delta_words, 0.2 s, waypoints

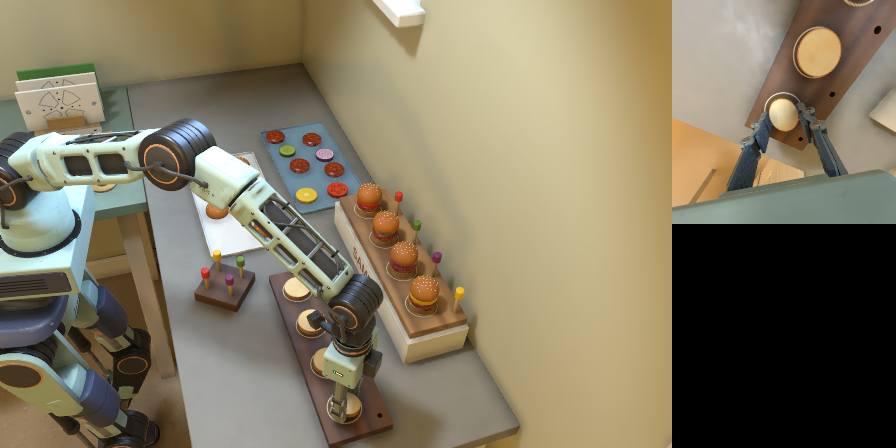R 63 996 585, 1 100 0, 46 0 89, 45. Base. Camera 1044, 3 69 73, 100 -4 0

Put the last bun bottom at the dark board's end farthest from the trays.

R down 3 tipaway 0 close 1 B500500500
